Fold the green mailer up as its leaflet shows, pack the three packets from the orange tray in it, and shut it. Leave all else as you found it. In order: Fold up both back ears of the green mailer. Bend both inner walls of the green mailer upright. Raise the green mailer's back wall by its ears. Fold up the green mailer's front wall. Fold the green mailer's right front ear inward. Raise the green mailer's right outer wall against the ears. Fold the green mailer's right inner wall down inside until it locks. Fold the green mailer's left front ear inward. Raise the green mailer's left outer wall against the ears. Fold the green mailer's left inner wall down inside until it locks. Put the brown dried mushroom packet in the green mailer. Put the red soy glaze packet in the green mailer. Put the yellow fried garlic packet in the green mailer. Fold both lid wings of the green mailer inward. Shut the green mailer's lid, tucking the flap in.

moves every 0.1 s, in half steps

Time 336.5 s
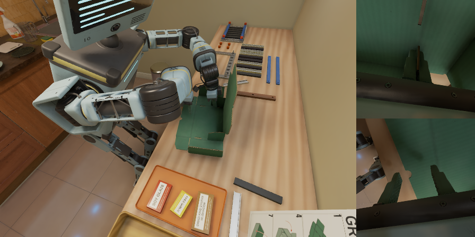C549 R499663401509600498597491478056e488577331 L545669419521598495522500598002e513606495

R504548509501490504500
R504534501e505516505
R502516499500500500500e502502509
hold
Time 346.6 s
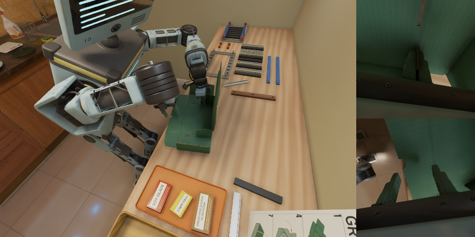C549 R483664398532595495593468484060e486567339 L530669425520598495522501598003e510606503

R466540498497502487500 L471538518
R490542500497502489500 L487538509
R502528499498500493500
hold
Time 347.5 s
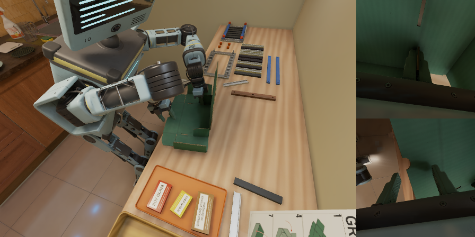C549 R480670398539592493591461485060e489572347 L527669425521598495522501598002e510606505

R534506496499504496500e498494500
R528490495498502493500
R517472496498500491496 L497538505
R526458496498500485500 L507538504
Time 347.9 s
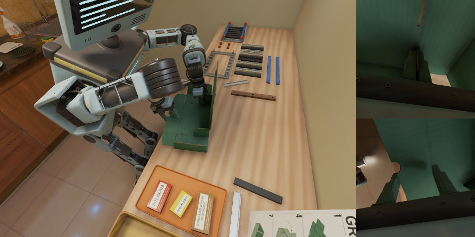C549 R484668397543590492589457484061e488569347 L527669425520598494522501598002e510606505

R543452492495502478500 L518538502
R561452488497502479500 L529538501
R572454485498500481500 L532538497
R578458484e480466466 L534538496
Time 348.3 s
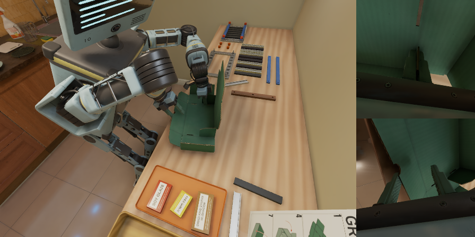C549 R492659395553584490583446485057e485562344 L532669425520598494520502598002e510606503

R578466484 L532538497
R580472485 L531538499
R580480483 L527538500
R582488483 L520538501
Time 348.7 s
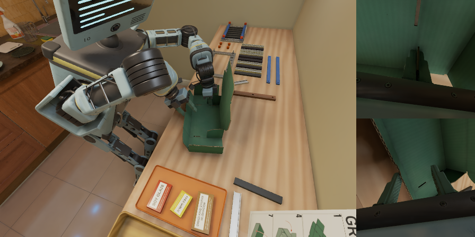C549 R509652391555583490581444485057e481558336 L540669423519598494520502598002e511606501

R582500483e499508485 L514538501
R578518484
R572534485
R557546487 L501538504
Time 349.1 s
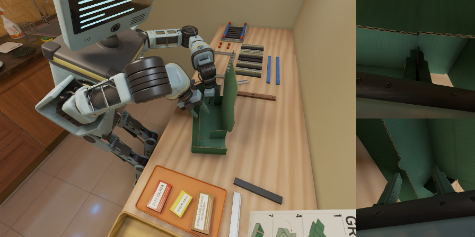C549 R524654388555583490581444485057e483562333 L541669423520598496520500598002e512606499

R541548492
R524534494499500498500
hold
hold
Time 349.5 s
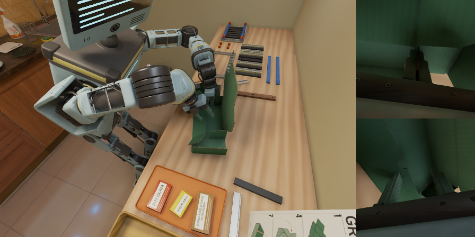C549 R528659388556582490581443485056e485566333 L541669423520598496520500598002e512606499

R509518496498502500500
hold
hold
R509516496
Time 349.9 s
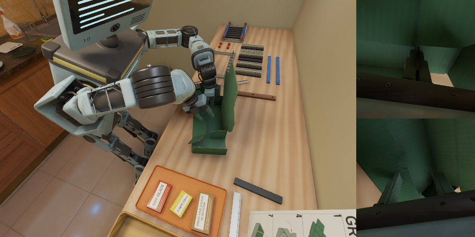C549 R528659388556582490581443485056e485566333 L541669423520598496520500598002e512606499

hold
hold
hold
hold
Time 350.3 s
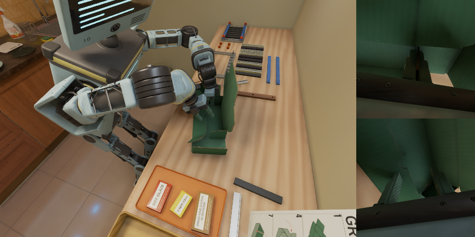C549 R528659388556582490581443485056e485566333 L541669423520598496520500598002e512606499

hold
hold
hold
hold
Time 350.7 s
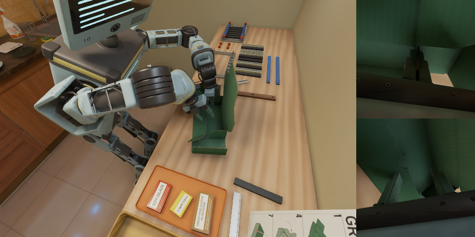C549 R528659388556582490581443485056e485566333 L541669423520598496520500598002e512606499

hold
hold
hold
R480486489501494504460e484476480
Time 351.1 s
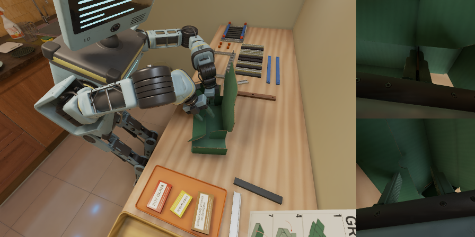C549 R529659388556582490581443485056e485566333 L541669423520598496520500598002e512606499

R453460482504490509460e470468447
R447452474509502513460e467482426
R450464469514518518468 L499538504
R455472466516528520500
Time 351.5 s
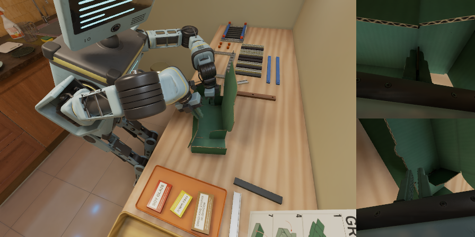C549 R518651382548588495585452479003e478562320 L541669423520598495521501598002e512606499

R455478466516530520500
R455486464516530518500
R457496458514530520500
R460508455511530521500e471504452
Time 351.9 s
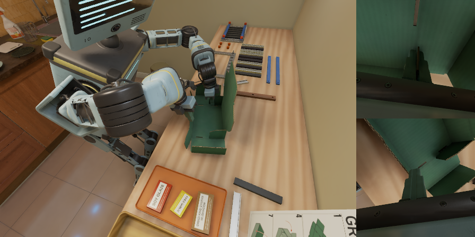C549 R507647374534594496583468455000e471561309 L541669423520598495521501598002e511606500

R462518455511530521500e474510456
R465524456511530521500
R467530459509530521500
R474544465508532516500
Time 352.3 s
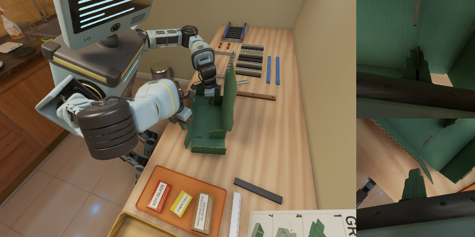C549 R499651365519598498575484435000e466564299 L541669423520598495521501598002e511606500

R482560473507534512500
R495574486507534506500
R503580497504530501500
R506554501502518500500
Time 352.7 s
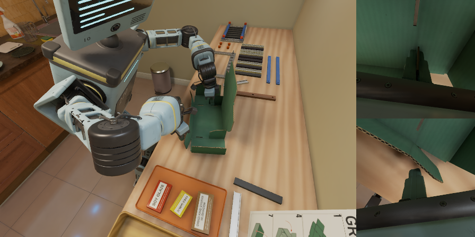C549 R496664361514599499559491420000e468574297 L541669423520598495521501598002e511606499

hold
R504502501500502500500
hold
hold
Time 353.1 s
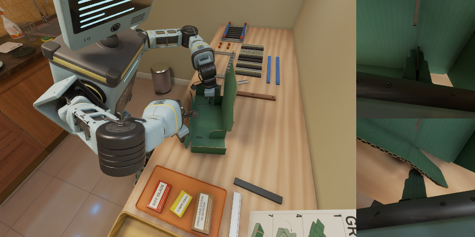C549 R496668361514599499554491416000e469576297 L541669423520598495521501598002e511606499

R520502486502514500500
R537502474504528501500
R550500471504534501500
R559498478504534499500
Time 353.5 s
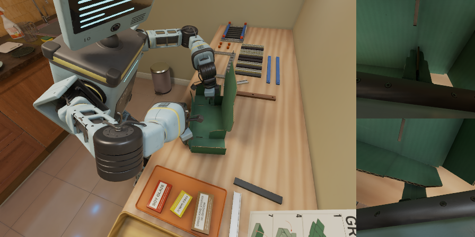C549 R502668357514599498540493409000e468577295 L541669423520598495521501598002e511606499

R564494491504534499500
R564490508506534501500
R561490527506534501500
R553492542504534499500
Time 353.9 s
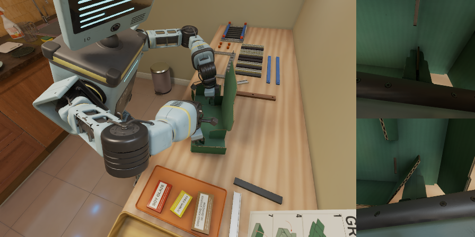C549 R514666357513599499518496402000e472578299 L541669423520598494521501598002e511606500

R537496552504534499500e536496548
R520500561504534499500e533494549
R503506563504526501500e530498546
R487510561502516500500
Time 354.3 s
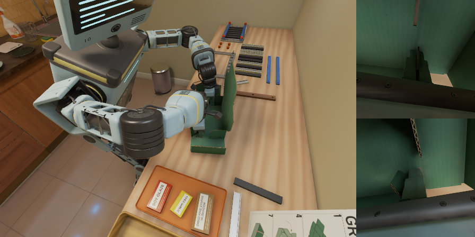C549 R519666371514599499492500400000e479578309 L541669423520598495521501598002e511606500

R476512548
R472514536
R483510520
hold
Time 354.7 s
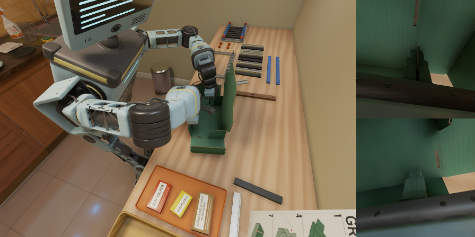C549 R514668379514599498489500401000e482578314 L541669423520598495521501598002e512606500

hold
R502502499
R502496499
R508460492
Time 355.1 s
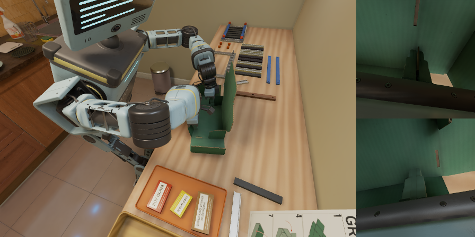C549 R514667379514599498489500401000e482578314 L541669423520598495521501598002e512606500

R511422488e477456484
R487410495e471446483
R458424504e471450485
R429464505e475466484
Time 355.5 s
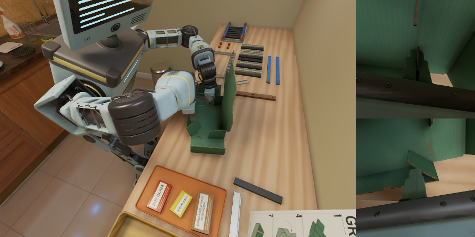C549 R508649378515599498489500401000e476568311 L541669423520598495522501598002e511606500

R419502501e483484485
R452530494e496504491
R499544489e507520496
R533534490
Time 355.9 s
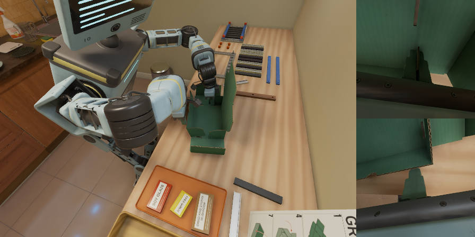C549 R500655376514599498489500401000e475568308 L541669423520598495522501598002e511606500

R546512491500500502540
R523484491500500500540
R496462484502500500540
R505452470508500502540
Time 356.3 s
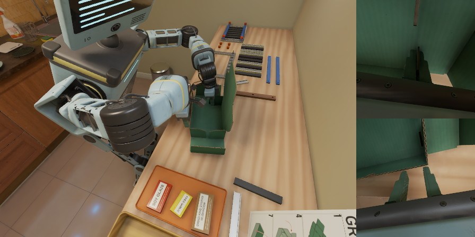C549 R503650374514599499489501401036e473568306 L541669423520598495522501598002e511606499

R533454457516498504540
R554468449521498505540e460516447
R562484447523498506540
R562490449523498506538
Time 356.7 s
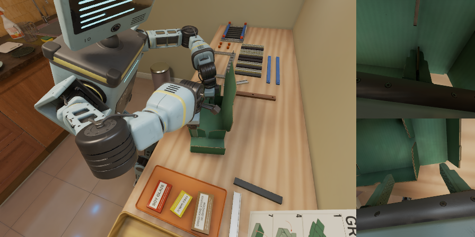C549 R514644363510598515490516402094e465571294 L541669423520598495522501598002e511606500

R556494448523498506500
R545496451523498506500
R533500457522500503500
R528506462518500502500
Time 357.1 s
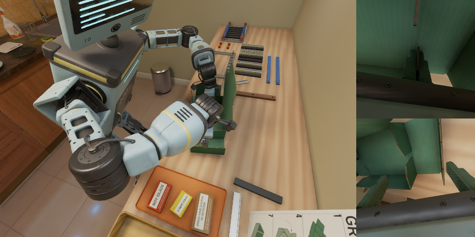C549 R522643353506595532490532406110e460580287 L541669423520598495522501598002e511606500

R525516467516500504500
R518538486e503522497
R511558505e515518508
R509560523491500502500
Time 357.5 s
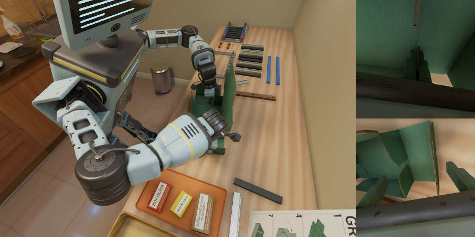C549 R525651351504593536489536407110e460585286 L541669423520598495522501598002e511606500

R507556531483500502500
R506552526474500504500
R504554516470500505500
R504554509470500503500
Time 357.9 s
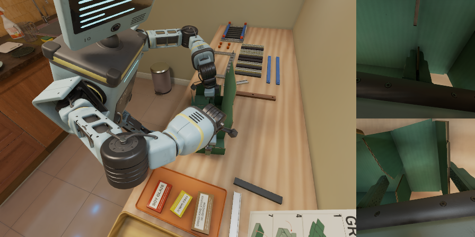C549 R525662356502598518489518402110e469585294 L541669423520598495522501598002e511606500

R504550507475500502500e538498545
R505540505483500502500e525498531
R503528503491500502500e514500518
R502516500
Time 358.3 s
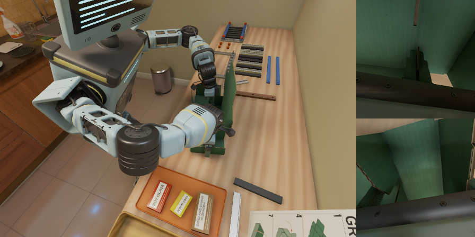C549 R525669357501600507489507401110e475585301 L541669423520598495522501598002e511606500

hold
hold
R501504506
R499502512500502500500
R500502518
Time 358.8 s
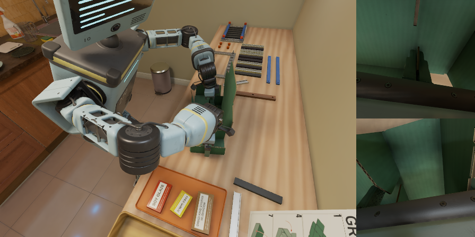C549 R525670358501600506488506401110e476584302 L541669423520598495522501598002e511606500

R502500515
R505492514
R507482514504500499500
R506466516511500499500
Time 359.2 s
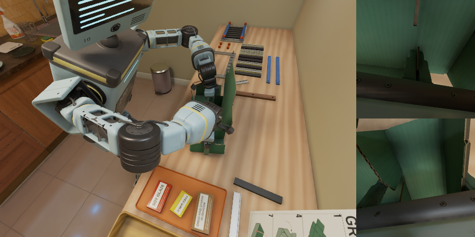C549 R525668359501600506487506401110e476584303 L542669423520598495522500598002e511606500

R507454520517498498500
R509448523523498498500
R508446527530500495500
R507448529536500495500e470504464
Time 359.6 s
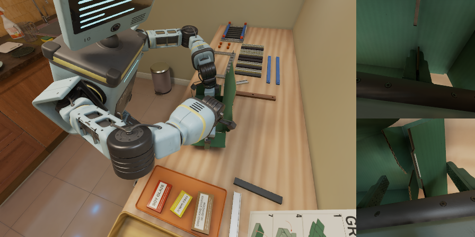C549 R525659362502599517488517402110e472583298 L542669423520598496522500598002e511606500

R507450529538500495500e473506469
R510452533538500495500e478512474
R509456531534500496500e481518477
R505462503528500497500
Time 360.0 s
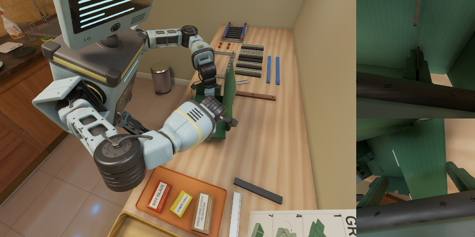C549 R526647369505589545489545411110e467585292 L542669423520598494522501598002e511606500

R500472473519500497500
R499496452513500499500
R497522446510500500500
R496542448508500500500
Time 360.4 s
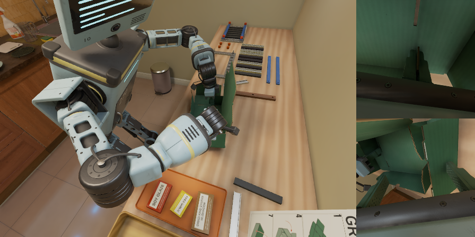C549 R525645361506583555490555417110e460590285 L542669423520598495522500598002e511606500

R499550452
R501556463502500500500e484522488
R500558475
R504540501
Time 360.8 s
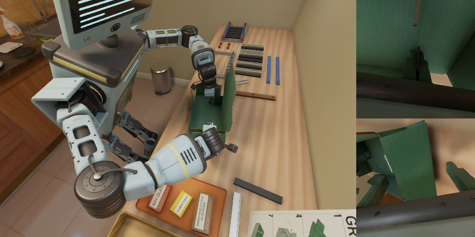C549 R524655354507582557490558419110e456595282 L542669423520598495522500598002e511606500

R508518527
R508504541
R508498543
R509480537506500499500
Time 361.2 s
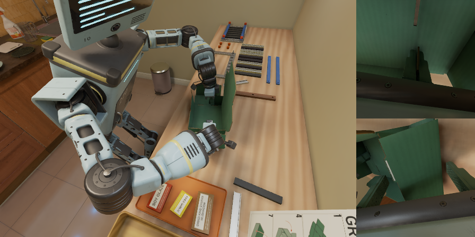C549 R525658360507582557490557419110e460596284 L542669423520598495522500598002e511606500

R508460535513500497500
R507452537521500497500e497498497
R510454542525500498500e500504500
R510468542523500498500e505512503
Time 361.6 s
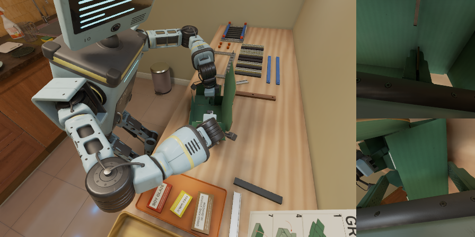C549 R526649369508573568491568427110e460596285 L542669423520598495522501598002e511606500

R511482540519500498500
R506496524
R506500510504500499500
hold
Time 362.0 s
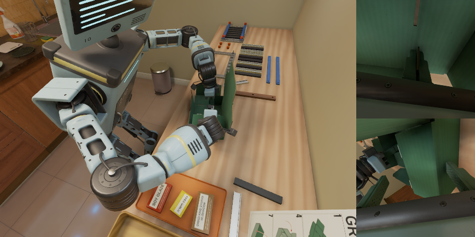C549 R527646374509567573492574433110e462598286 L542669423520598495522501598002e511606500

hold
R501510494500500500482
R500516490500500500464
R501520488
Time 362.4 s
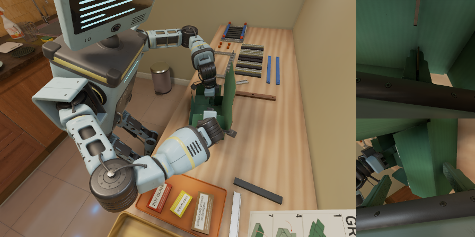C549 R526647373509567573493574433092e461599285 L542669423520598495522501598002e511606500

R501518488502502500464
R501518488
R501516494498500501500
R502516500485500502500
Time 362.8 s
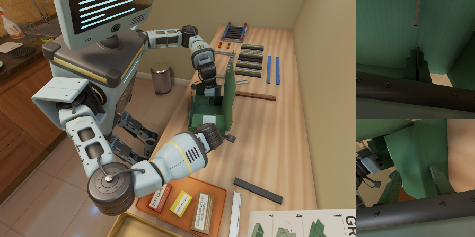C549 R526650370509567574492574434056e459601284 L542669423520598495522501598002e511606500

R503514505471500501500
R502512507465500502500e529444526
R502512507463500501500e532446530
R504512507464502495500e529450532
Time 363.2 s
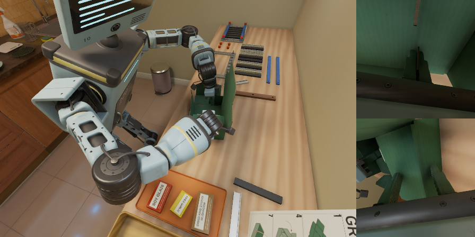C549 R526653371509581558492558419056e465591289 L542669423520598495522501598002e511606500

R503516505465502491497e527454533
R503512505466504489500
R503512505466504489496
R503516503466504487500
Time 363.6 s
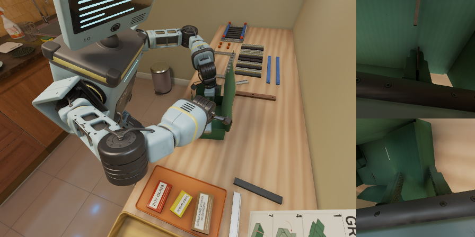C549 R526655371518594530493532406050e470581296 L542669423520598495522500598002e511606500

R505516503469506484494
R506518499472506481500
R508522502472506479490
R509526498472508479500e524482543
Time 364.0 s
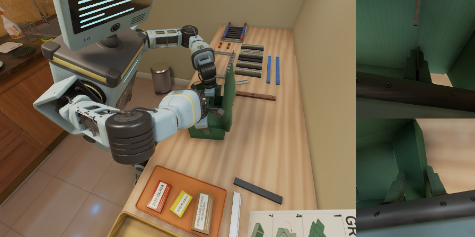C549 R527658370533594507491510401039e474574304 L542669423520598496522500598002e511606499

R508530500476508480500e526488546
R506530499486504488500
R504528499494502499500
R504526499499500504508
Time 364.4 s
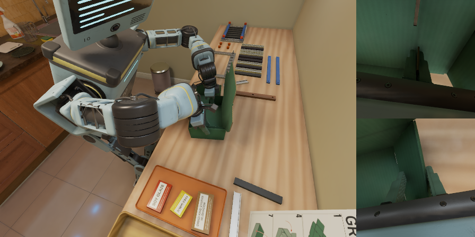C549 R527658370543590495488500401039e477571310 L542669423520598496522500598002e512606499

R504526499499500504500
hold
hold
hold
hold
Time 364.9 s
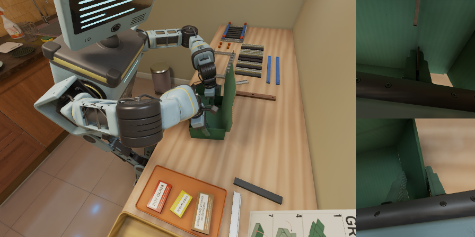C549 R527661369542590494488499401038e478572311 L542669423520598496522500598002e511606499

hold
R504502499500500500500 L504502499500500500500
hold
hold
hold
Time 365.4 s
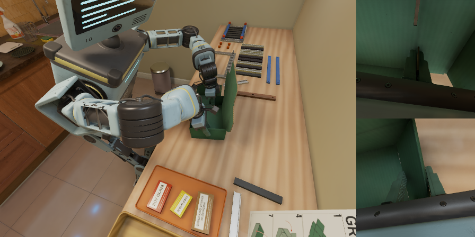C549 R528661369542590494488499401038e478572310 L542669423519598496522500598002e512606499

hold
R498504501 L498522501500500500500
R498504501501500502500 L495538503
L495542505500500502500
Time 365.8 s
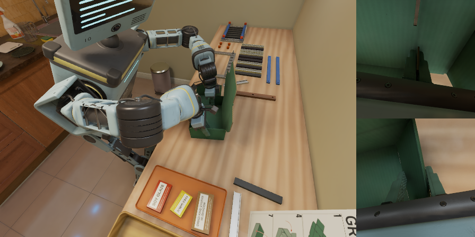C549 R527661369542590494488500401038e478572310 L542669423520598496522500598002e512606499

L495542505
R501506502
hold
R502506500500500498490
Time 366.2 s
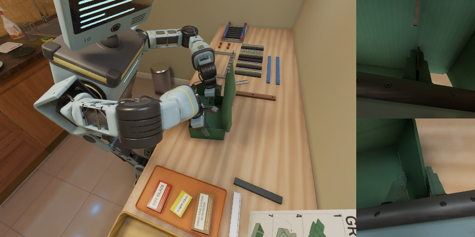C549 R527661369542591495488500401038e478572310 L542669423520598496522500597002e512606499

R503516495499500489500
R505524495498498481490
R505526495499500485500
R505522497501500496490e502526490
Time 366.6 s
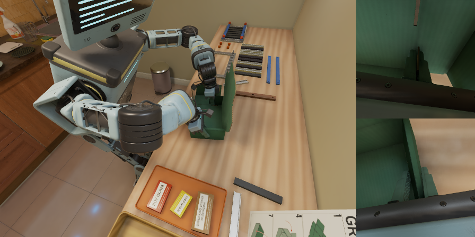C549 R527664367551586493487499401017e478575309 L542669423520598496522500598002e511606499

R504516493e499516489
R503516497502498500503e499514494
R502522499
R502528499
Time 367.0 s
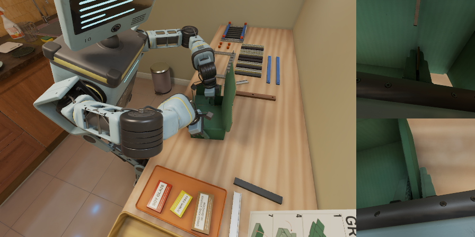C549 R527666367551586494488500401018e478578307 L542669423520598496522500598002e512606500

R505522497
hold
hold
hold
